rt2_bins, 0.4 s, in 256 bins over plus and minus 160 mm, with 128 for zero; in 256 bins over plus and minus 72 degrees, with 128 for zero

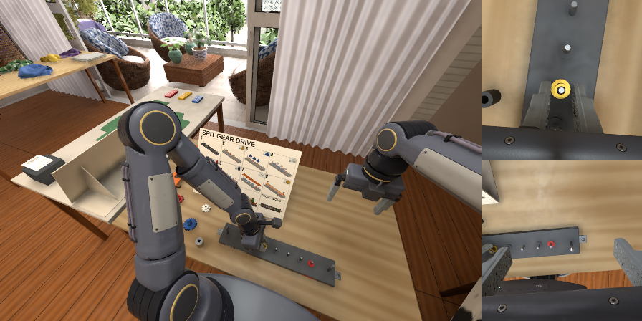R 412 -170 1048, 0 0 -100, 0 -100 0, 110. L 307 39 816, 3 -38 -93, -100 -7 0, 22. Base. Camera 49 28 1486, 66 25 -71, 35 -94 0

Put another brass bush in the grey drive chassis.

0 128 128 128 128 128 128 0 128 128 166 128 128 128 204 128 128 128
